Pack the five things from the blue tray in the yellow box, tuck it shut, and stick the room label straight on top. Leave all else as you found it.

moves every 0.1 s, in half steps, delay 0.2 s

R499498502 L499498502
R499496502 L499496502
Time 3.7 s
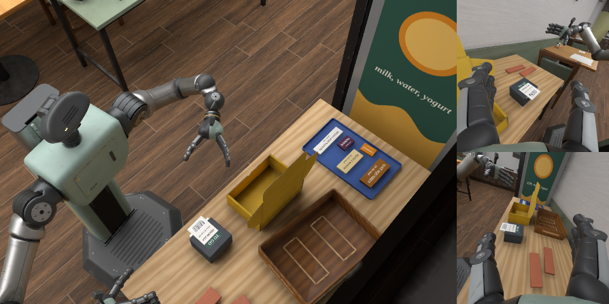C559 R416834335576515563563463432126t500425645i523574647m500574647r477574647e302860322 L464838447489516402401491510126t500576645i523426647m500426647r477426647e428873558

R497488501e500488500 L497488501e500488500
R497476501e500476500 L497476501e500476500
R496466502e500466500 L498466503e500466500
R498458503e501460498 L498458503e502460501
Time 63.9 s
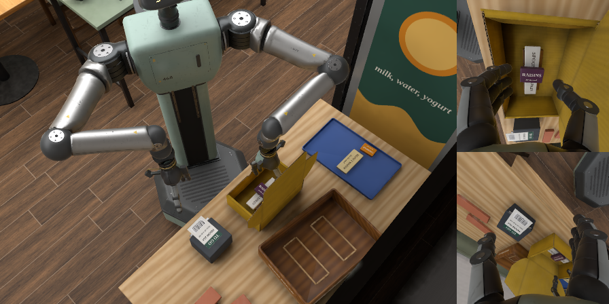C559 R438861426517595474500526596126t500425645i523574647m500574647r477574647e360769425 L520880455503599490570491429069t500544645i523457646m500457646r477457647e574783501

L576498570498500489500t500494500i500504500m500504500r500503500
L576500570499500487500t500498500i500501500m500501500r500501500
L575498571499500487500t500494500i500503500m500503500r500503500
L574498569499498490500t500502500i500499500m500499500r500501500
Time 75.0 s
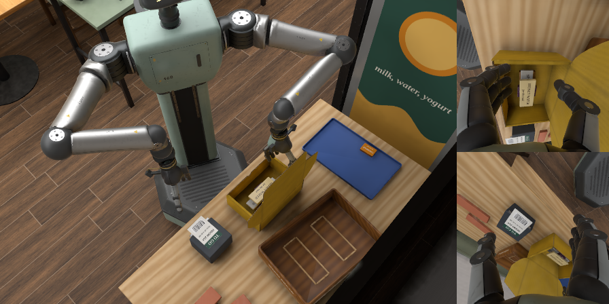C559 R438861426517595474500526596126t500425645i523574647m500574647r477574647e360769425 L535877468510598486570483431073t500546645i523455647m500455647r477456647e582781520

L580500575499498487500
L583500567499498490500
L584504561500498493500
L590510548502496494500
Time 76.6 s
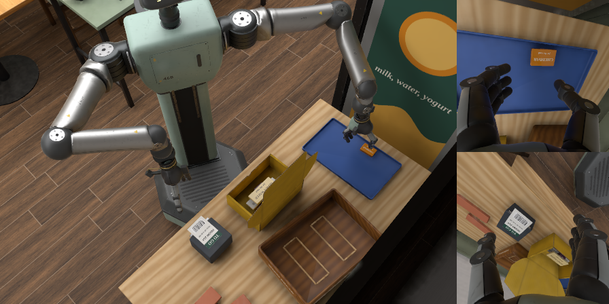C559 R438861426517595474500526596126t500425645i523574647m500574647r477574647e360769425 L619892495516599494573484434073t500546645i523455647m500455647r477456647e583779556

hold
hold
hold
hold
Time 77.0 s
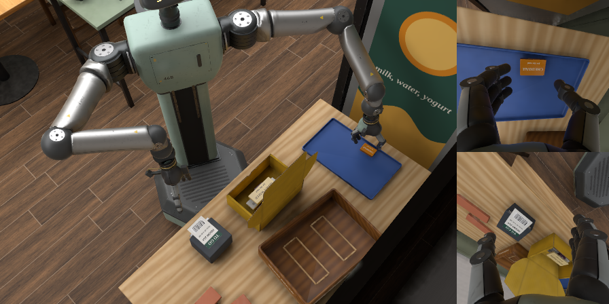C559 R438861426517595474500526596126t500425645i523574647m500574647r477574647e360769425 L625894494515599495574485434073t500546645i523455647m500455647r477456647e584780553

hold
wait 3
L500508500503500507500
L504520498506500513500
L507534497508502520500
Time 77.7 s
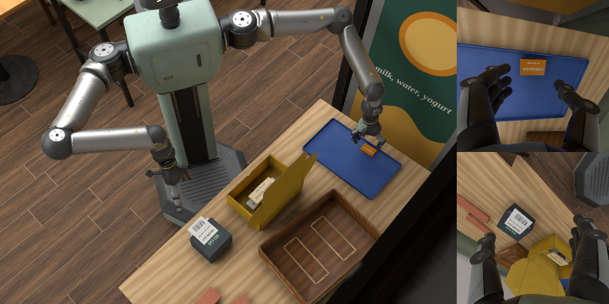C559 R438861426517595474500526596126t500425645i523574647m500574647r477574647e360769425 L625893494516599495574485434073t500546645i523455647m500455647r477456647e584780553

L509544497509502523500e498526410
L505544496504500515500e495526427
L501536498
L497524505
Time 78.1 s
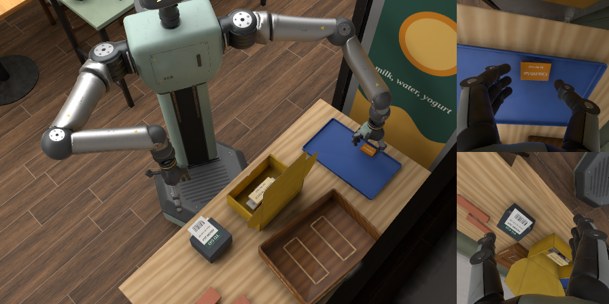C559 R438861426517595474500526596126t500425645i523574647m500574647r477574647e360769425 L626901494501600500575499433073t500546645i523455647m500455647r477456647e584784539

L497510505
hold
hold
Lt500498500i500502500m500502500r500502500
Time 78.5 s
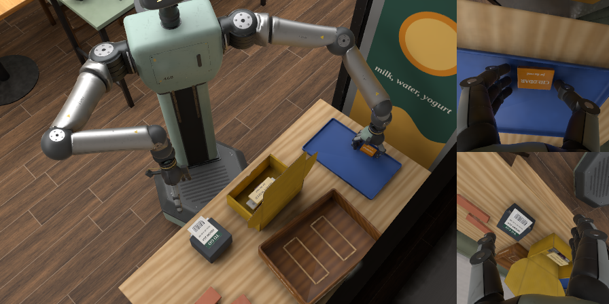C559 R438861426517595474500526596126t500425645i523574647m500574647r477574647e360769425 L626907494499600501575501434073t500546645i523455647m500455647r477456647e583787534

Lt500494500i500505500m500505500r500505500
Lt500491500i500509500m500509500r500509500
Lt500489500i500512500m500512500r500511500
Lt500498500i500501500m500501500r500501500
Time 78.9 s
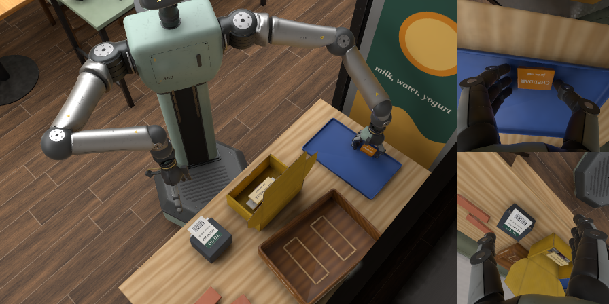C559 R438861426517595474500526596126t500425645i523574647m500574647r477574647e360769425 L626907494499600501575501434072t500545645i523456647m500456647r477456647e583787534

Lt500494500i500503500m500503500r500503500
Lt500494499i500503499m500503499
L497492501t500493499i500504500r500503500
L497482501t500493499i500505499m500505499r500504499
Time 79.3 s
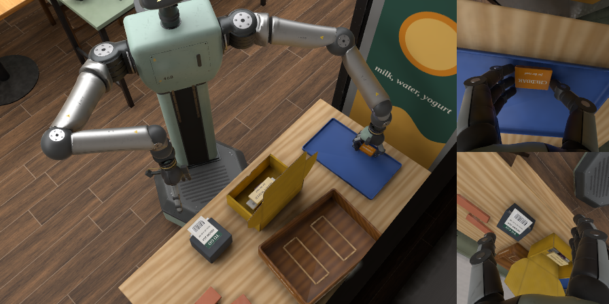C559 R438861426517595474500526596126t500425645i523574647m500574647r477574647e360769425 L626907494499600501575501434058t500538645i523462647m500462647r477463647e583787534

L498464503497500493500i500505500m500505500
L498450503494500487500
L495450504496500485500
L496460502496500488500r500501500
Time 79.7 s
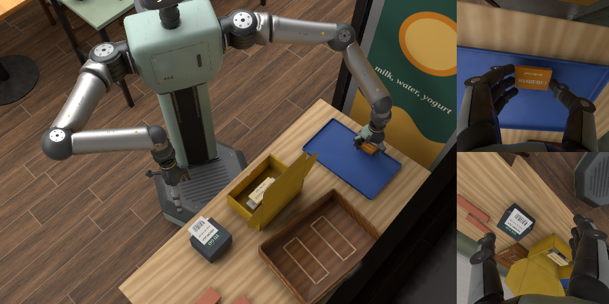C559 R438862426517595474500526596126t500425645i523574647m500574647r477574647e360769425 L626902494503600499575498433056t500536645i523463646m500462646r477467646e584785537

L497478501497500493500
L498492499
hold
hold
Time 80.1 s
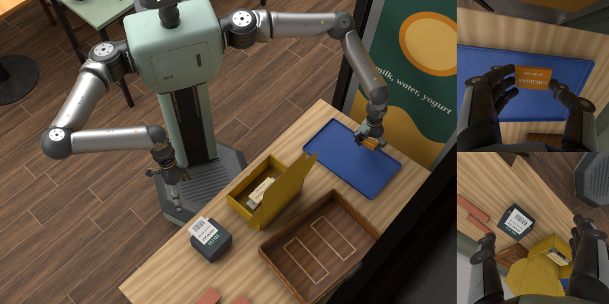C559 R438861426517595474500526596126t500425645i523574647m500574647r477574647e360769425 L626896494510599497574491434056t500536645i523463647m500462647r477468646e584781547

Rt500501500i500499500m500499500r500499500 L479492503498500499500
Rt500504502i500498501m500498501r500498501 L456484504498502496500
Rt500516505i500492503m500492503r500492503 L429476506496502495500
R496496502t500502500i500498500m500498500r500498500 L407470506494502494500
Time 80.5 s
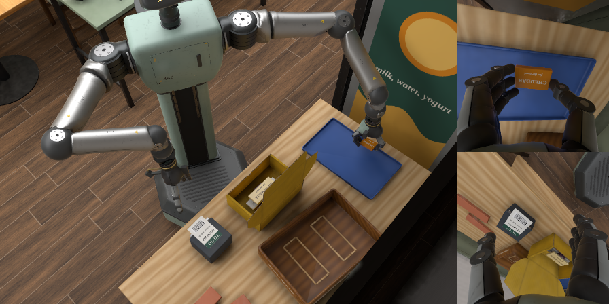C559 R439862426517595474500526596126t500425645i523573647m500573647r477573647e360769425 L624895494510599496574490434056t500536645i523463647m500462647r477468646e584781548

Rt500501498i500497499m500497499r500497499 L395466507493502493500
R497496501t500497497i500498498m500498498r500498498 L392466507493502493500
Rt500500498 L393468506493500493500
R500496500t500503499i500497499m500497499r500497499 L393468506494500494500
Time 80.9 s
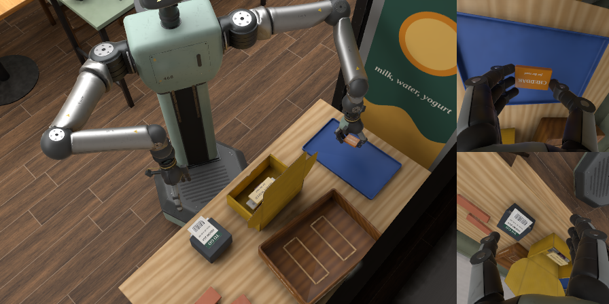C559 R438861426517595474500526596120t500431646i523568647m500568647r477568647e360769425 L604889495516598492572483433056t500536645i523463647m500462647r477468646e582778561

R499496502i500496500m500496500r500496500 L394468504494502494500
Rt500505500i500495500m500495500r500495500 L393468501494502494500
Ri500495500m500495500r500495500 L395472492496502495500
R497496501t500504500i500495500m500495500r500495500 L401478480497502498500
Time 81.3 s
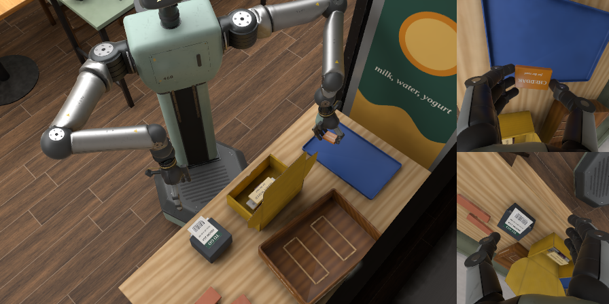C559 R438861426517595474500526596113t500433645i523564647m500564647r477564647e360768425 L581882495521597487571476433056t500536645i523463647m500462647r477468646e580777569

Rt500506500i500495500m500495500r500495500 L408486465498502503500
R499496502t500509500i500495500m500495500r500495500 L411490453500502507500e517512396
R499496502t500509500i500495500m500495500r500495500 L415494441502504508500e516504379
Rt500508499i500495500m500495500r500495500 L417494430501504510500e505502374
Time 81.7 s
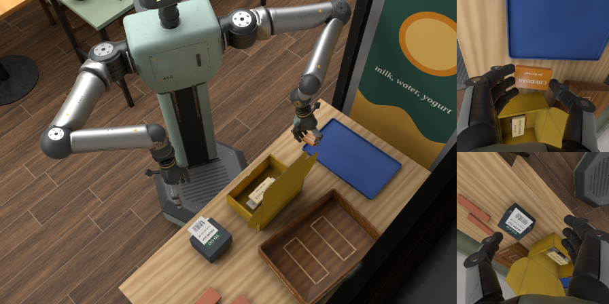C559 R438860426517595474500526596102t500439645i523558647m500558647r477558647e360768425 L560878489521597484570474433056t500536645i523463647m500462647r477468646e583778559

Rt500506499i500495500m500495500r500495500 L415498429502502511500
R496496502t500506500i500495500m500495500r500495500 L416498432502502511500
Rt500505500i500495500m500495500r500495500 L415496429501502510500
Rt500501500i500495500m500495500r500495500 L417498430501502510500
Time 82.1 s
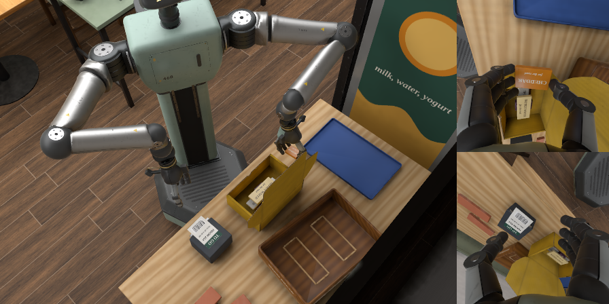C559 R438860426517595474500526596087t500448645i523553646m500553646r477553646e360768425 L541878474513598485570480431056t500536645i523463647m500462647r477468646e584780532

R499496502t500503500i500495500m500495500r500495500 L419504430504502512500e462502395
Rt500502500i500495500m500495500r500495500 L423512427507502512500
R499496502t500505500i500495500m500495500r500495500 L433528427515502510500
Rt500504500i500495500m500495500r500495500 L443546431521502509500
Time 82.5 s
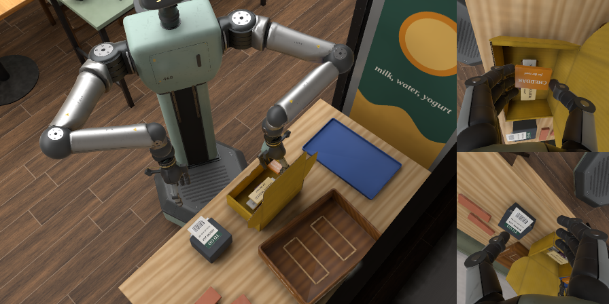C559 R438859426517595474500526596079t500450645i523547646m500547646r477547646e360768425 L524879458505599487570487430056t500536645i523463647m500462647r477468646e578781508

R498496503t500506500i500495500m500495500r500495500 L461558450517500507500
Rt500508500i500495500m500495500r500495500 L481558475509500504500
R499496504t500509500i500495500m500495500r500495500 L494542494
R501494503t500505500i500495500m500495500r500495500 L499520502t500495499i500504499m500504499
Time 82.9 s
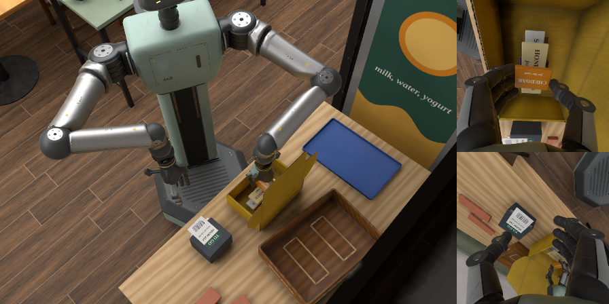C559 R438859426517595474500526596069t500455645i523542646m500542646r477542646e360767425 L513890445500600500570500429056t500536645i523463647m500462647r477468646e566786488

R501494503t500505500i500495500m500495500r500495500 L501506503t500498500i500501500m500501500
Rt500505500i500495500m500495500r500495500 Lt500501500i500499500m500499500
Rt500506499i500497500m500497500r500497500 Lr500499500
Rt500517497i500492499m500492499r500492499 Lt500501500i500499500m500499500r500498500
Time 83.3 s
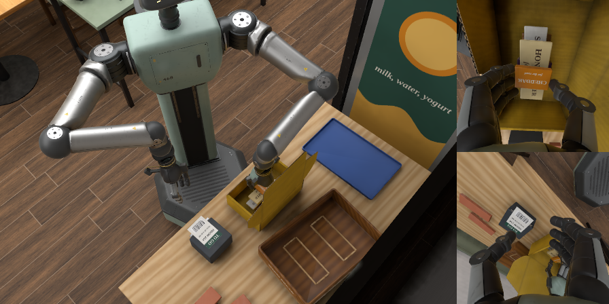C559 R438858426517595474500526596056t500462645i523536646m500536646r477536646e360767425 L513894445499600500570501429057t500537645i523463647m500462647r477468646e564790486

Rt500501500i500499500m500499500r500499500 Lt500501500i500499500m500499500
Lt500503500i500497500m500497500r500496500
Rt500494501 Lt500507500i500494500m500494500r500492500
Ri500501500m500501500r500501500 Lt500506500i500496500m500495500r500492501
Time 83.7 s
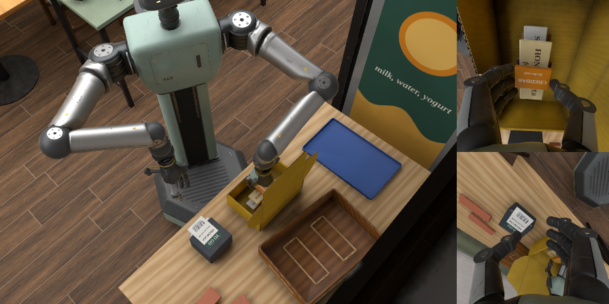C559 R438858426517595474500526596043t500471644i523531646m500531646r477531646e360767425 L513894444499600500570501429059t500538645i523461647m500461647r477467646e564790487

Li500498500m500498500
L501498503m500501500
Lr500498500
Lr500499500
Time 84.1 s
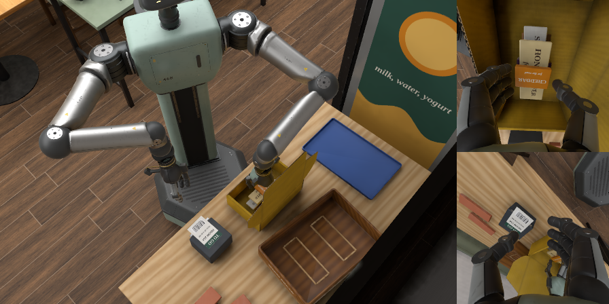C559 R438858426517595474500526596049t500466645i523533646m500533646r477533646e360767425 L513894444499600500570501429069t500543645i523457647m500456647r477459647e564790487

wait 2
Rt500503500i500497500m500497500r500497500e503494499 L501476503
R499496502t500505500i500495500m500495500r500495500e504482501 L501452506498500499500t500498500i500502500m500502500r500502500
R499494502 L504438519489500498500t500495500i500505500m500505500r500505500
R498494503t500505500i500495500m500495500r500495500 L506434538482500495500t500491500i500508500m500508500r500509500
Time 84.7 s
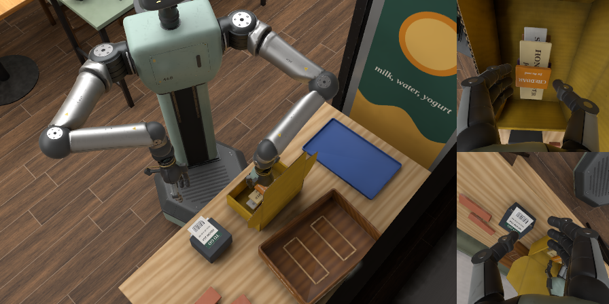C559 R438858426517595474500526596048t500466645i523533646m500532646r477532646e360766425 L513892445499600500570501429069t500544645i523457647m500457647r477458647e564789487

R499490504i500499500m500499500r500499500 L508436542476500493500t500489500i500511500m500511500r500511500
R501490503t500514497i500493499m500493499r500493499 L508448539477500494500t500488500i500512500m500512500r500512500
R499492502t500501500i500498500m500498500r500498500 L506464531483500496500t500499500i500501500m500501500r500501500e521476530
R499494502t500508498i500495499m500495499r500495499 L503478517489500498500t500495499i500503499m500503499r500503499e512474515
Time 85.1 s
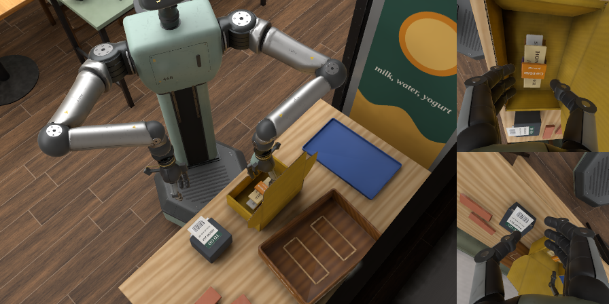C559 R438857426517595474500526596038t500471645i523527646m500527646r477527646e360764425 L514879450503599488570490429055t500537645i523464647m500464647r477465647e571782495

R498496499t500496502i500501501m500501501r500501501 L500488507t500498500i500502500m500502500r500502500
Rt500496501 Lt500495500i500505500m500505500r500505500
R499498502 Lt500496500i500505500m500505500
Ri500501500m500501500r500501500 Lt500498500i500501500m500501500r500501500
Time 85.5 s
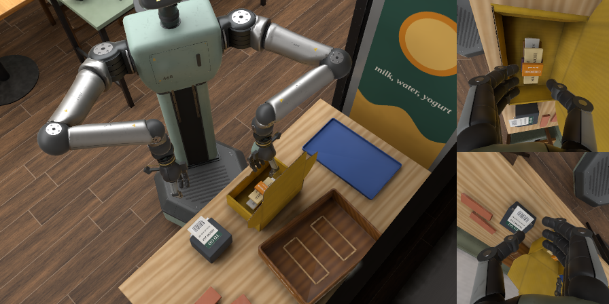C559 R438856426517595474500526596028t500478644i523524646m500524646r477524646e360763425 L516873454504598479570482431044t500532645i523470646m500470646r477470646e574778500

Lt500494499i500503499m500503499r500503499
Lt500500501i500501500m500501500r500501500
Lt500497500i500502500m500502500r500502500 B500500501
Lt500500501i500499500m500499500r500499500 B499498508
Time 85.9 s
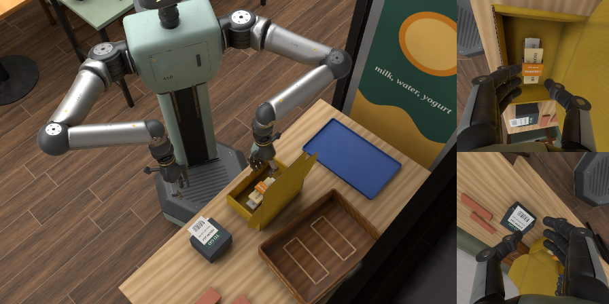C559 R438855426517595474500526596034t500473645i523525647m500525647r477525647e360763425 L516873454504598479570482431037t500528645i523473646m500473646r477474646e574778500

Li500501500m500500501r500500501 B497495521
R498498503 Lt500501500m500500501r500499500 B494491535
Lm500501500 B492488548
B490486558
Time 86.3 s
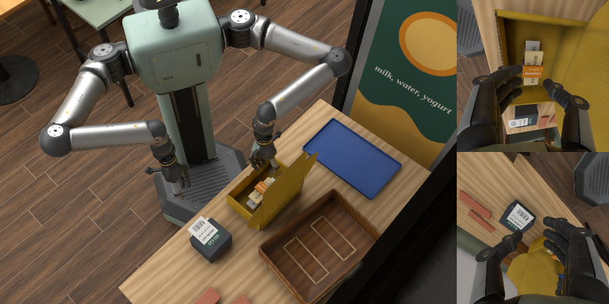C559 R441856426518595475497526596035t500473645i523525647m500525647r477525647e363763424 L517873457505598480572482433035t500527645i523474646m500474646r477475646e574778504

B490484566
Li500499500 B489483571
Lm500499500 B489483572
B490484568
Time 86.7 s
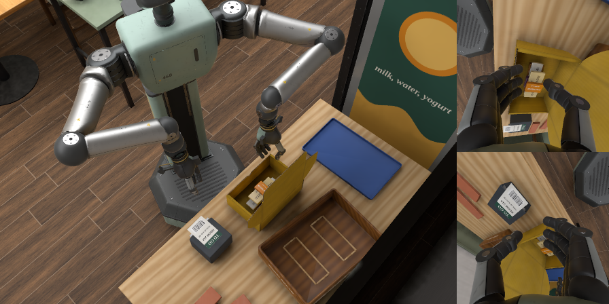C559 R453855431522595478481527595035t500473645i523525647m500525647r477525647e377763415 L523873474508598480582482446034t500527645i523475646m500475647r477474646e572778530

B491484564
B492487553
B493490543
B495493529
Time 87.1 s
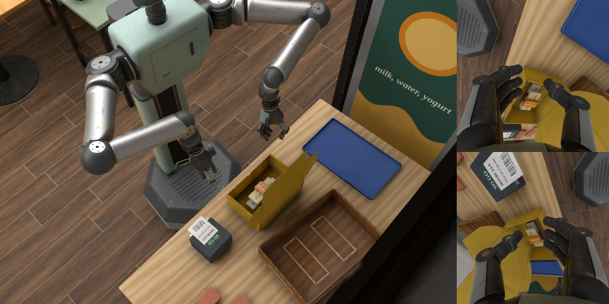C559 R467855439526595483462526589035t500473645i523525647m500525647r477525647e396763407 L527873495512598482592482464035t500527645i523474646m500474647r477474646e563778560

B498497514
hold
L500500500
hold
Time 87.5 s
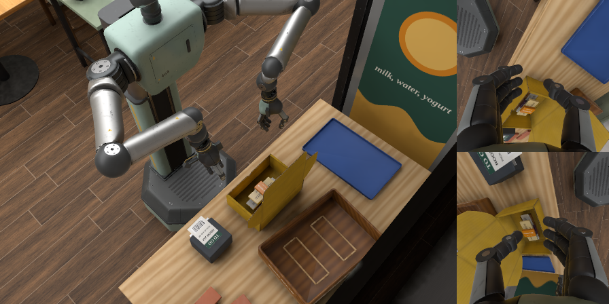C559 R473855443528595485454526585035t500473645i523525647m500525647r477525647e405763405 L527873506514598484595482473035t500527645i523474646m500474647r477474646e557778573

hold
hold
hold
hold
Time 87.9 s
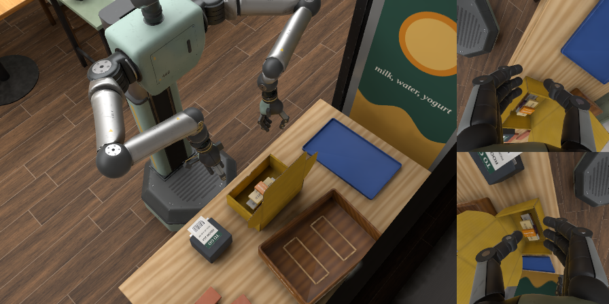C559 R474856443527595485454526585035t500473645i523526647m500525647r477525647e405763405 L528873505514598484595482473035t500527645i523474646m500474647r477474646e557778573

R502494489499498502500 L503490492501504498500
R508486477498494503500 L508476481499510497500
R515474455495486504500 L516456465501518496500e499456476
R523464436494482506500 L522442452502526494500e498444470
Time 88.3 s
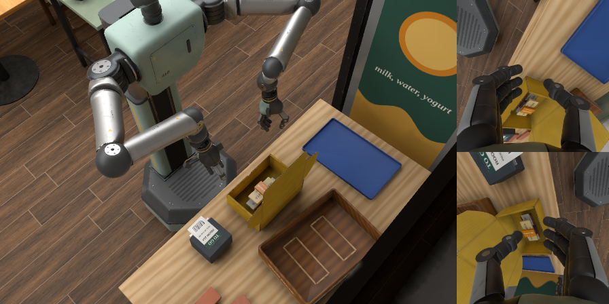C559 R474855442527595485453526584035t500473645i523526647m500526647r477526647e405763405 L528872505514598484594482472035t500527645i523474646m500474647r477474646e557777572

R530458422496480507500 L527430441501530491500e495434468
R534458417497480508500 L529426438501532491500e490432465
R537464419503482507500 L532426437502532494500e490446472
R543470421508486506500 L535430439501530496500e489460473
